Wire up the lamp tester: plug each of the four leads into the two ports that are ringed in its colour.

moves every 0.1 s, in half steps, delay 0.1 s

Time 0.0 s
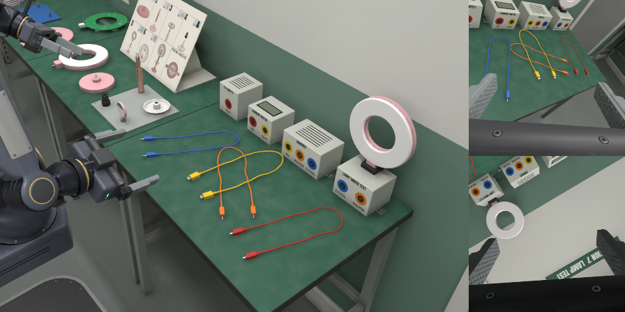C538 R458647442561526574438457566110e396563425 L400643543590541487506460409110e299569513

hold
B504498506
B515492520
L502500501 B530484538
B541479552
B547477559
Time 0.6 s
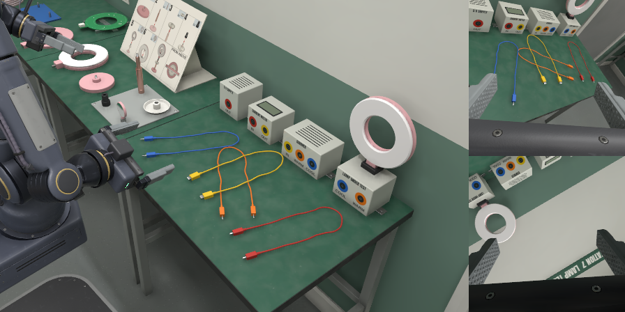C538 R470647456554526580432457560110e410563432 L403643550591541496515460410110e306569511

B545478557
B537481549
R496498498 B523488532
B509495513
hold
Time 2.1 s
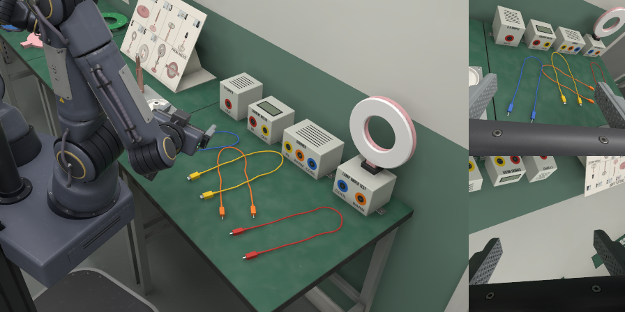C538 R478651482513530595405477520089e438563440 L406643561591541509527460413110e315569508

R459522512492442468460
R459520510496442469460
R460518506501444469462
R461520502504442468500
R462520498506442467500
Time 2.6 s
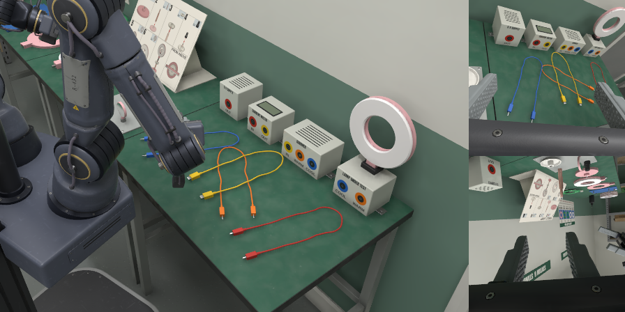C538 R468656485473534590405506469032e449566434 L406643561591541509527460413110e315569508

R466518496510444469500
R470516493512444470500
R472518489514444469500
R474520489519444469500
R478518486520446472500
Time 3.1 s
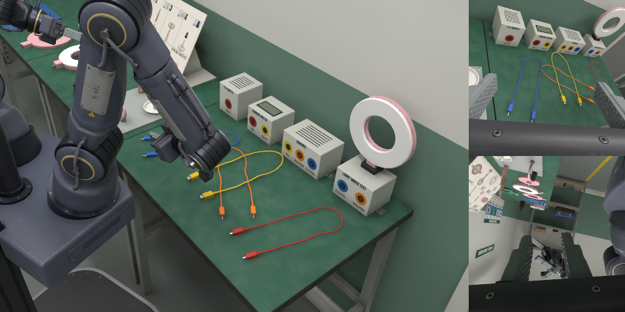C538 R460662483441537572438536430032e461570432 L406643561591541509527460413110e315569508

R482518486521446473500
R485520485525446475500
R490522485527446476500
R494520486529446475500e539522498
R496520486528446477500e536522496
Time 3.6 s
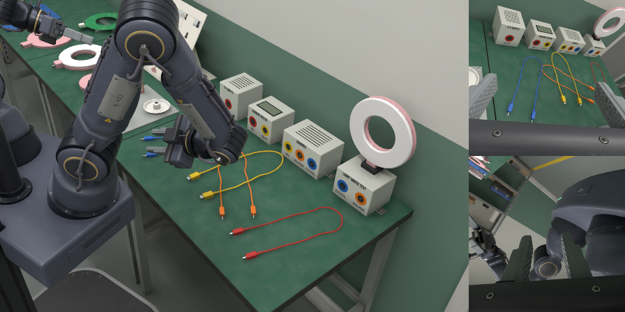C538 R457667479421540545488563423032e472575432 L406643561591541509527460413110e315569508

R500522487532446478500e538522502
R504524488531448480500e536522508
R506524492533448481500
R508526493534446482500
R511524497535448485500
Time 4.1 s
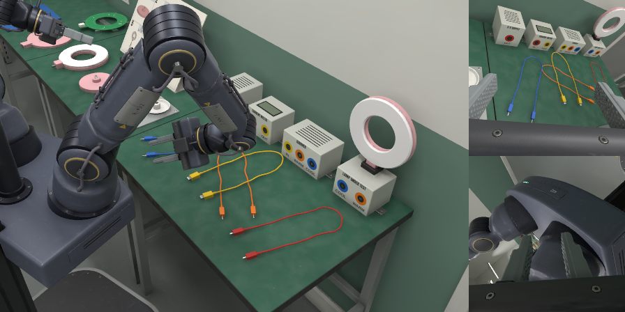C538 R458674477413546516534581451032e482581433 L406643561591541509527460413110e315570508

R514524499537448486500
R517526502537448486500
R520528506536450488500
R520528509538450488500
R523528512540448489500
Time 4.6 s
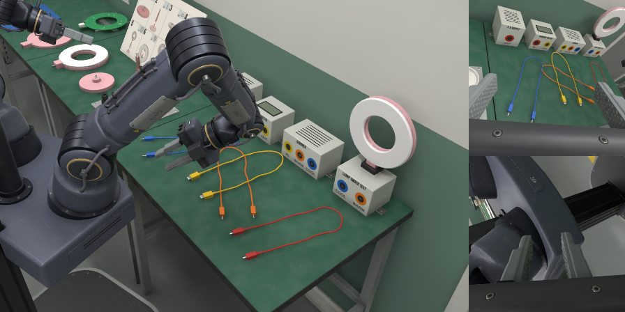C538 R463681478417555493555584503032e490588438 L406643561591541509527460413110e315570508

R523528517537448490500
R525528520539446491500
R525526525538448493500
R525528529538448493500
R525528534537448495500
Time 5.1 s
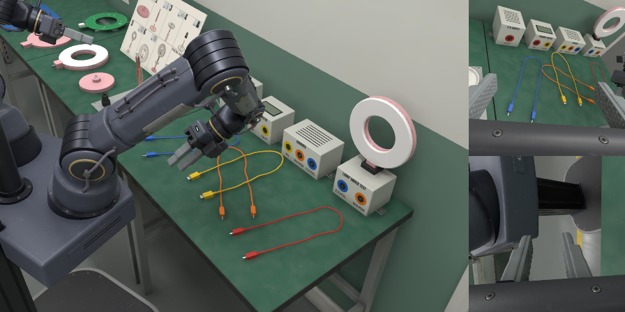C538 R470689484429566476546569555032e498595444 L406643561591541509527460413110e315570508

R527526539539446496500e526534523
R525526543537446495500e525534525
R526526545537446495500
R523524551536448496500
R523524555538446497500
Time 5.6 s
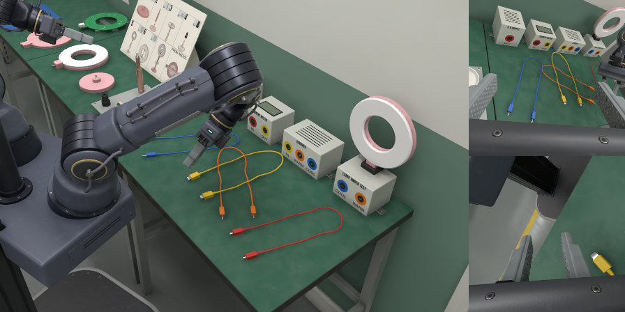C538 R477696496445578469510543590032e504604451 L406643561591541509527460413110e315569508

R520522560536446496500
R520520565537446495500
R518520568537446495500
R515520569534446496500
R510526562530450495500
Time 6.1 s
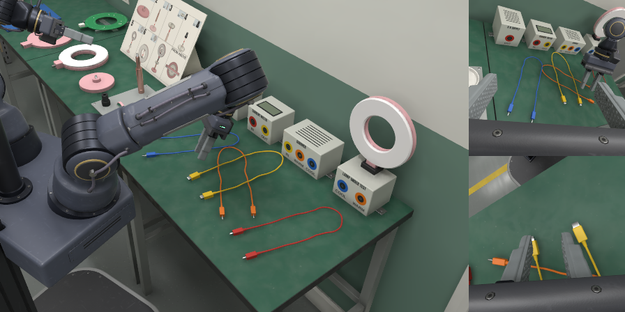C538 R483702513463589473463512592032e507611461 L406643561591541509527460413110e315569508

R504534552525458495500
R496548534520468497500
R489554517514480499500
R489540503
hold
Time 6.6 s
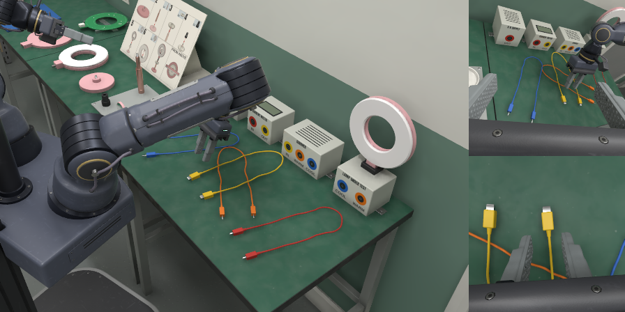C538 R482713522471593479441500581032e509619467 L406643561591541509527460413110e315569508

R498500499500500500500
hold
hold
R499498497
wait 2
R497498496
hold
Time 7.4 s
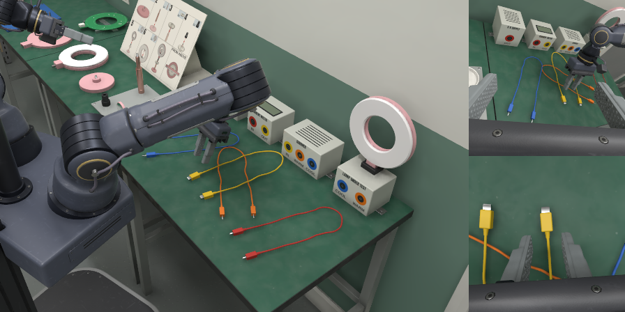C538 R482713521471593479441500581032e509619467 L406643561591541509527460413110e315569508

R499498497
hold
hold
R492520494499500502500
R484542487e509530505
R481552485498500504500e510538507
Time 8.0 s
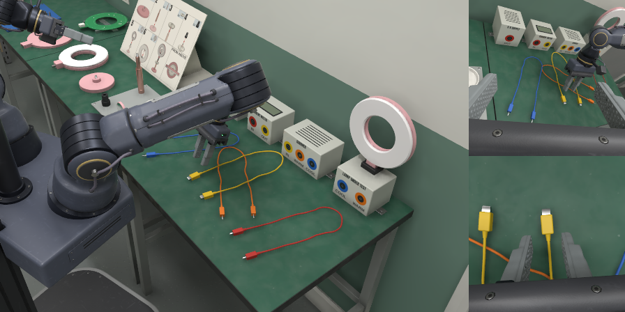C538 R480718520470593478441500581032e510622467 L406643561591541509527459413110e315569508

R482546488e507532508
R485534490e505524507
R490524493
R496512495
R496504498
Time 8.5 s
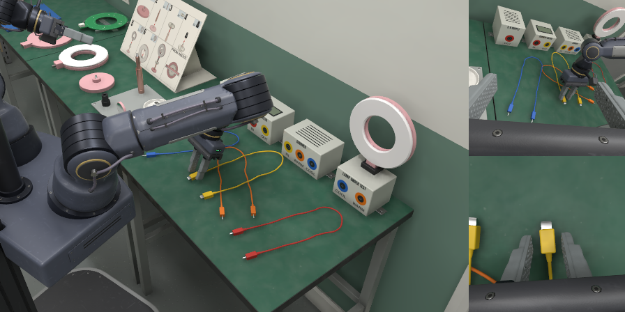C538 R477726518469592478441500581032e511627468 L406643561591541509527460413110e315569508

hold
R498498499500500500468
hold
hold
hold
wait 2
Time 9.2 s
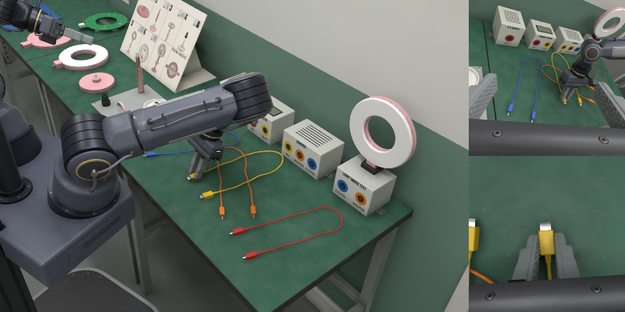C538 R477726518469592478441500581016e511627468 L406643561591541509527460413110e315569508

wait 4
R499500502
hold
hold
hold
R504466505501504498500
R510436507501508498500
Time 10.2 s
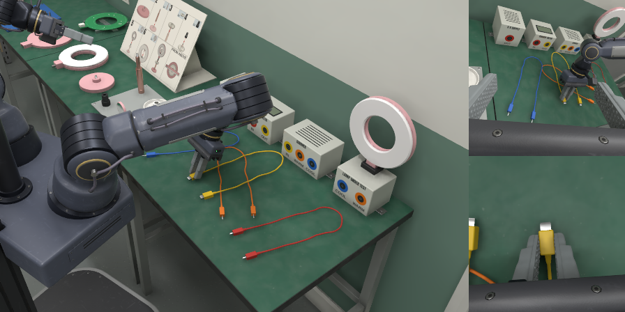C538 R477726518469592478441500581016e511626468 L406643561591541509527460413110e315569508

R515428510500520500500
R518446514499532502500
R522462518499546502500
R524476519500554500500
R524484522500560500500
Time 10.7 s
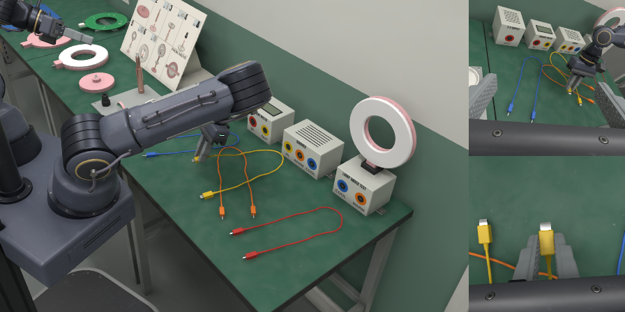C538 R482712522464592487466500594016e509617462 L406643561591541509527459413110e315569508

R526486523500564500500
R526488523500564500500e498488474
R526488523502564501500
R524488522502562501500
R524490522500562500500
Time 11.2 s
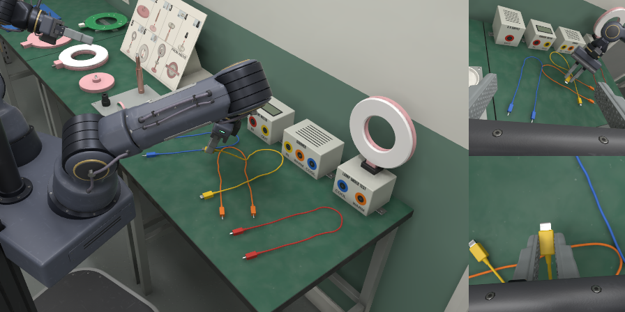C538 R489709529462592509524500597016e508613456 L406643561591541509527460413110e315570508

R524492522500562500500
R524492522502562501500
R526492523502562501500
R525494525500564500500
R524496524500564500500
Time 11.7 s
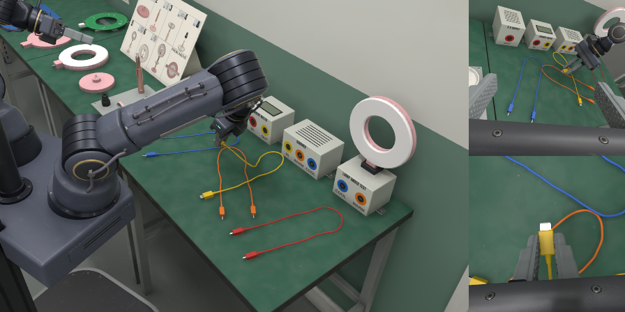C538 R496707535473592529573500568016e505606456 L406643561591541509527460413110e315570508

R524498522501564498500
R524500522501564498500
R524500522500562500500
R526500523502564501500
R526502523502566501500
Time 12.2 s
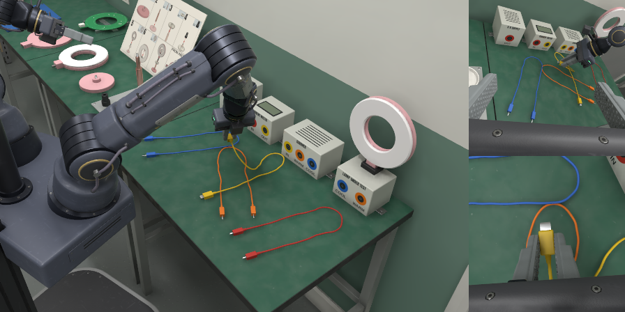C538 R503707541494592539599500517016e497597465 L406643561591541509527460413110e315570508

R524504522500564500500
R524504522498564499500
R525504525500566500500
R526506523501564498500
R527508521501562498500
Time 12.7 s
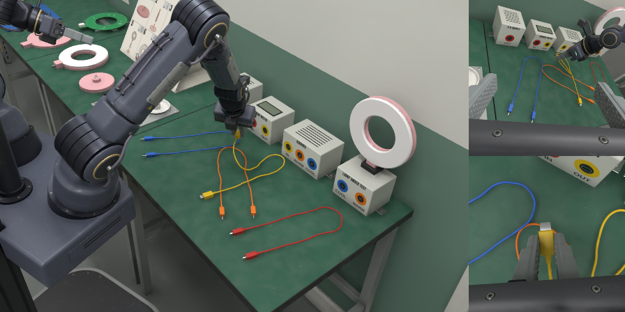C538 R510708548516592537591500459016e481591487 L406643561591541509527460413110e315570508

R528508524501558498500
R530514525500548500500
R533518527500538500500
R536520526500524500500
R532518524500512500500
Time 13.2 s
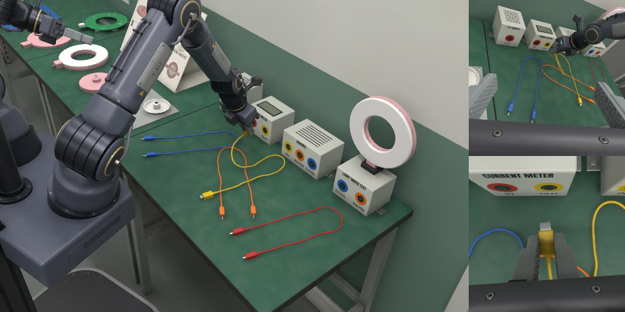C538 R518712555531591526565500424016e471597503 L406643561591541509527460413110e315570508

R520512513
hold
hold
hold
R511506506
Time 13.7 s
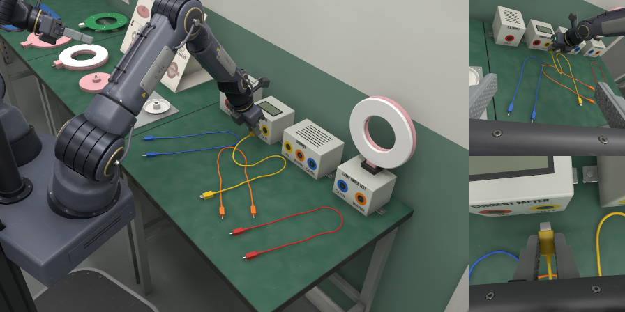C538 R522714558532591525563500422016e473599505 L406643561591541509527460413110e315570508

R518512512
R517512511
R508502506
R505498503
R505498503
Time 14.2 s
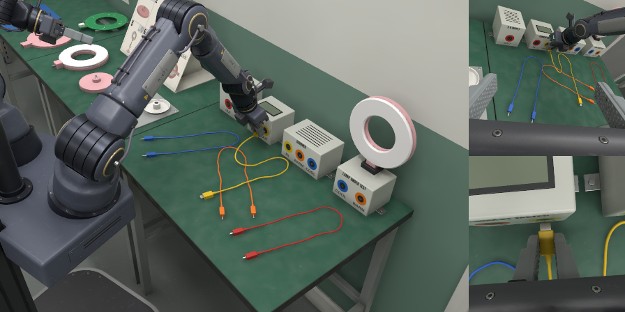C538 R525716560531592525563500422016e475603506 L406643561591541509527459413110e315570508

R505498503
R506498506
R513498509
R518498514
R521498516
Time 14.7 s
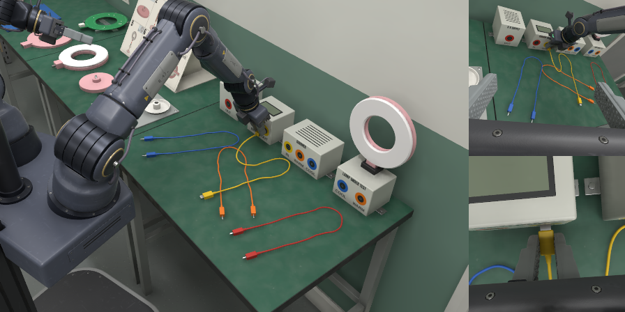C538 R526716561531592524563499422016e477605506 L406643561591541509527460413110e315570508

R524498519
R521498516504500497500
R518498514
R510498507
R501498498
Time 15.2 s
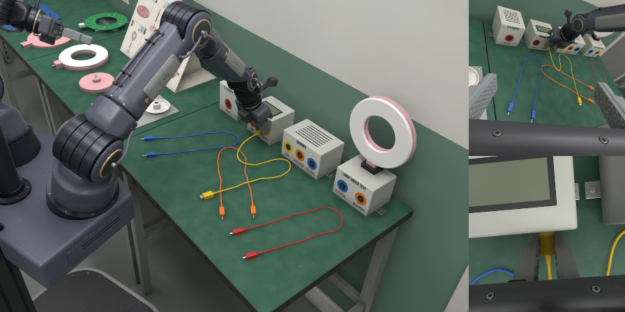C538 R527716562530593523563500422016e477605506 L406643561591541509527460413110e315570508

R497498496
hold
hold
hold
hold
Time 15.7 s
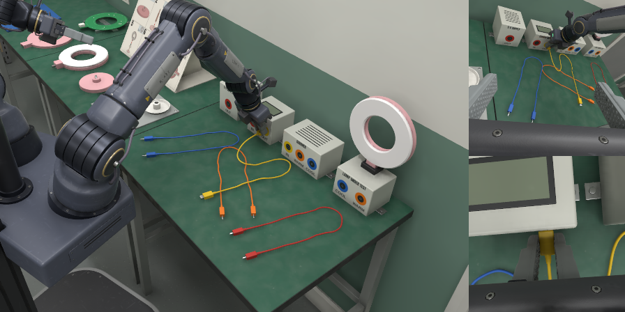C538 R527717562531592525563500422016e476604506 L406643562591541509527460413110e315570508

R498498499500500500516
hold
hold
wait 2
R499498497
hold
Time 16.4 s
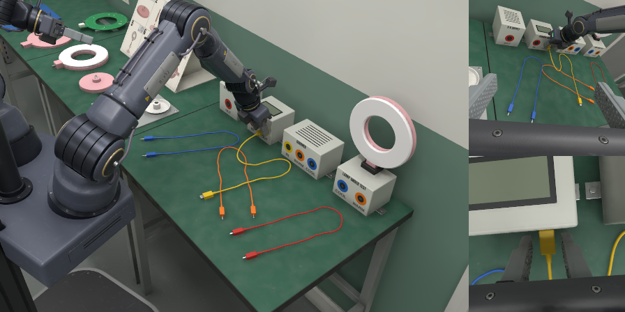C538 R527716562531592525563500422032e476604506 L406643561591541509527459413110e315570508

hold
hold
R489472487500494500500
R477448474500484500500
R471448464500472500500
R473468461500460500500
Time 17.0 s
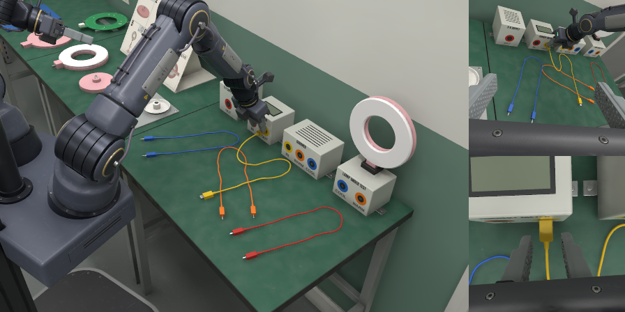C538 R523709557528592528571500429032e477596498 L406643561591541509527459413110e315570508

R477486458500448500500
R478496456499440502500
R479500455499436502500
R478498456500436500500
R476500456500436500500
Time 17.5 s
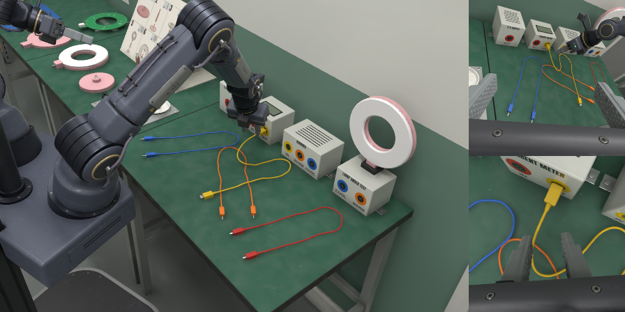C538 R517707546510592538597500475032e492595475 L406643561591541509527459413110e315570508

R476500456500436500500
R476500456500438500500
R476500456498438499500
R476502456498436499500
R478502456499436502500e528536447
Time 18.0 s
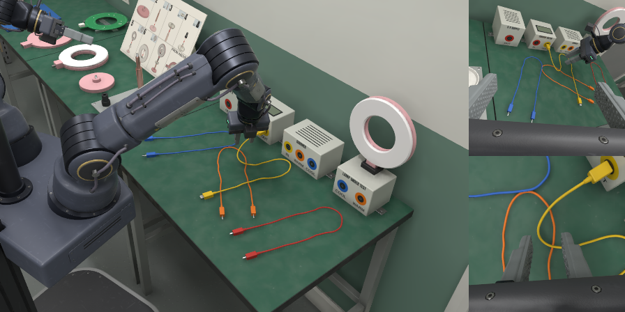C538 R511708535488592536595499533032e502602456 L406643561591541509527459413110e315570508

R478502456499436502500e524534456
R476502456498436499500e518528466
R474500455499436497500
R474500455500436500500
R476502456500436500500
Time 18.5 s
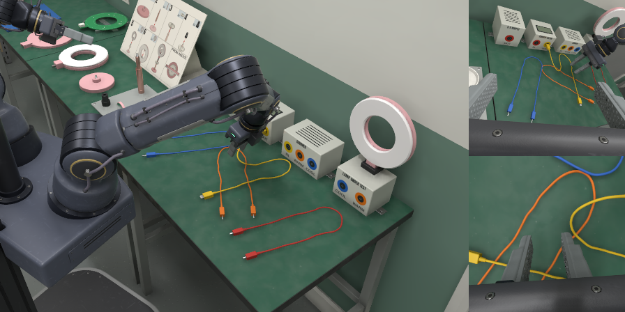C538 R505708523470593523561500579032e507609447 L406643561591541509527460413110e315569508

R478502456498438499500
R476502456499436497500
R476500456501436498500
R476500456500438500500
R476500456498438499500
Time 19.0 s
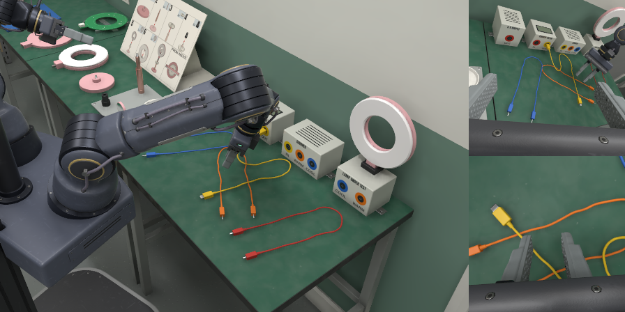C538 R500709511463593503507500600032e508611446 L406643561591541509527460413110e315569508

R475504457499440497500
R475508457501442498500
R475518462500450500500
R477524467500460500500
R484518480500476500500
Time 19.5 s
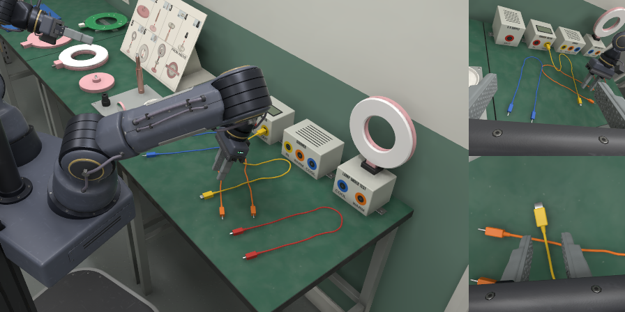C538 R494713501467593486460500592032e508612446 L406643561591541509527460413110e315569508

hold
hold
hold
R490520497
R481542492499500502500e512532507
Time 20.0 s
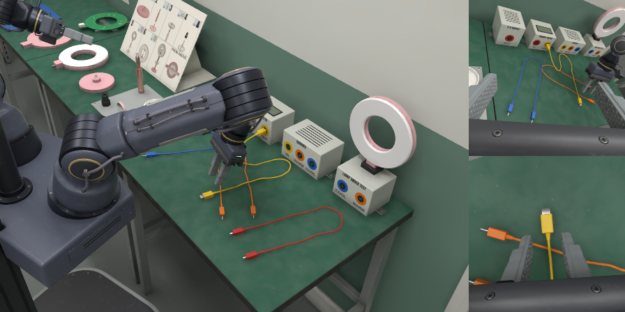C538 R492715500467593485456500590032e509613447 L406643561591541509527460413110e315569508

R479550489e514538508
R482544491e511530508
R486534492500500500500e508522511
R489524494e505516507
R495512497e504510502
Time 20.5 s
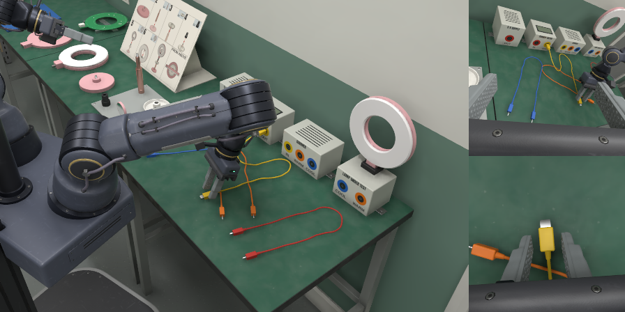C538 R488726498466593484456500590032e512621449 L406643561591541509527460413110e315569508

hold
R498498499
R498498499500500500468
hold
hold
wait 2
